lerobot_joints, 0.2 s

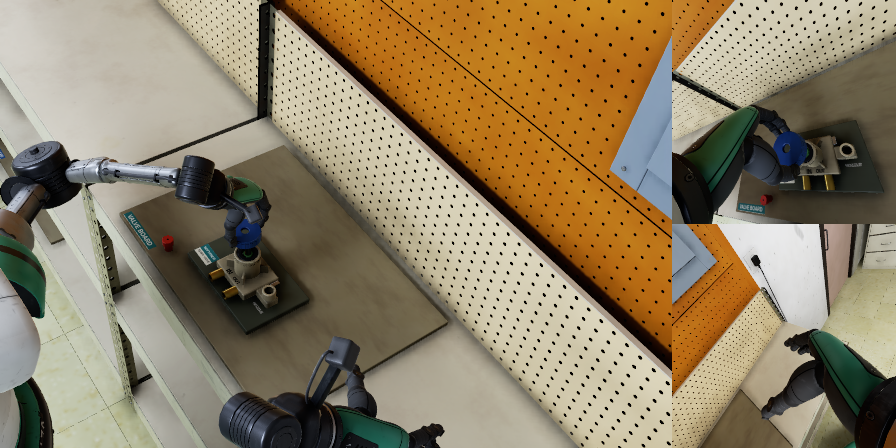R joints 105 47 -53 99 -109 92 -64, 550 -150 433, 44 70 -56, 70 -66 -28, 96, tips 15 -12 123, 21 106 124, 4 106 125, -13 107 122, -28 104 102. L joints 42 72 -19 123 50 -105 72, 450 380 155, 1 -1 -100, -72 -69 0, 51, tips 15 -12 124, 24 -78 125, 7 -78 125, -10 -43 56, -22 -42 51. Torso joints 284. Base. Camera 321 -584 1261, 20 64 -74, 98 -20 8
{"right_j1.pos": 104.5, "right_j2.pos": 46.8, "right_j3.pos": -52.7, "right_j4.pos": 99.4, "right_j5.pos": -109.2, "right_j6.pos": 92.0, "right_j7.pos": -63.6, "right_grip.pos": 100, "right_thumb_x.pos": 14.9, "right_thumb_y.pos": -12.0, "right_thumb_z.pos": 123.1, "right_index_x.pos": 21.1, "right_index_y.pos": 105.6, "right_index_z.pos": 124.2, "right_middle_x.pos": 4.0, "right_middle_y.pos": 106.3, "right_middle_z.pos": 125.3, "right_ring_x.pos": -12.5, "right_ring_y.pos": 106.7, "right_ring_z.pos": 121.6, "right_little_x.pos": -28.1, "right_little_y.pos": 104.4, "right_little_z.pos": 102.2, "left_j1.pos": 41.9, "left_j2.pos": 71.9, "left_j3.pos": -19.0, "left_j4.pos": 122.8, "left_j5.pos": 49.8, "left_j6.pos": -105.3, "left_j7.pos": 71.6, "left_grip.pos": 53, "left_thumb_x.pos": 14.9, "left_thumb_y.pos": -11.9, "left_thumb_z.pos": 124.2, "left_index_x.pos": 24.0, "left_index_y.pos": -77.7, "left_index_z.pos": 125.2, "left_middle_x.pos": 6.6, "left_middle_y.pos": -78.2, "left_middle_z.pos": 125.1, "left_ring_x.pos": -10.0, "left_ring_y.pos": -42.6, "left_ring_z.pos": 55.9, "left_little_x.pos": -21.9, "left_little_y.pos": -41.8, "left_little_z.pos": 50.9, "t1.pos": 283.8, "forward.pos": 0.0, "left.pos": 0.0, "turn_left.pos": 0.0}

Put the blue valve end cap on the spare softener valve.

{"right_j1.pos": 104.5, "right_j2.pos": 46.8, "right_j3.pos": -52.7, "right_j4.pos": 99.4, "right_j5.pos": -109.2, "right_j6.pos": 92.0, "right_j7.pos": -63.6, "right_grip.pos": 100, "right_thumb_x.pos": 14.9, "right_thumb_y.pos": -12.0, "right_thumb_z.pos": 123.1, "right_index_x.pos": 21.1, "right_index_y.pos": 105.6, "right_index_z.pos": 124.3, "right_middle_x.pos": 3.9, "right_middle_y.pos": 106.3, "right_middle_z.pos": 125.3, "right_ring_x.pos": -12.6, "right_ring_y.pos": 106.7, "right_ring_z.pos": 121.6, "right_little_x.pos": -28.2, "right_little_y.pos": 104.3, "right_little_z.pos": 102.2, "left_j1.pos": 42.6, "left_j2.pos": 70.7, "left_j3.pos": -19.9, "left_j4.pos": 122.7, "left_j5.pos": 48.8, "left_j6.pos": -105.9, "left_j7.pos": 71.7, "left_grip.pos": 38, "left_thumb_x.pos": 16.1, "left_thumb_y.pos": -26.9, "left_thumb_z.pos": 122.5, "left_index_x.pos": 23.6, "left_index_y.pos": -70.4, "left_index_z.pos": 124.3, "left_middle_x.pos": 6.4, "left_middle_y.pos": -69.5, "left_middle_z.pos": 123.2, "left_ring_x.pos": -10.2, "left_ring_y.pos": -42.8, "left_ring_z.pos": 55.7, "left_little_x.pos": -21.5, "left_little_y.pos": -41.8, "left_little_z.pos": 50.8, "t1.pos": 283.8, "forward.pos": -0.1, "left.pos": -0.1, "turn_left.pos": 0.0}
